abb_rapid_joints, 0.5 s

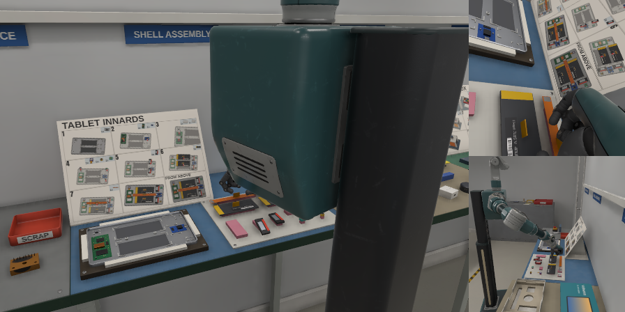R joints 76 68 -113 104 72 -20 3, 481 -235 38, 0 1 -100, 76 65 0, 22, tips 16 21 106, 17 72 108, 6 44 74, -10 40 66, -21 40 59. Torso joints 760. Base. Camera -290 382 530, 74 -57 -35, -61 -79 0
MoveAbsJ [75.8,68.0,-112.7,103.8,72.2,-19.9,3.1], vmax, fine, tool0;
g_MoveTo 21.8;
Set_thumb [16.4,21.2,106.3];
Set_index [16.5,72.4,107.8];
Set_middle [6.3,43.5,74.2];
Set_ring [-10.1,40.3,66.0];
Set_little [-21.2,39.6,59.2];
Set_torso [760.3];
Set_base [0.0,0.0,0.0];

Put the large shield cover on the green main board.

MoveAbsJ [69.9,70.1,-103.1,90.0,121.5,-32.5,-63.4], vmax, fine, tool0;
g_MoveTo 22.5;
Set_thumb [16.2,20.9,106.4];
Set_index [16.6,71.8,107.2];
Set_middle [6.3,43.6,74.3];
Set_ring [-10.1,40.3,65.8];
Set_little [-21.7,39.4,59.2];
Set_base [-0.2,-0.1,0.0];
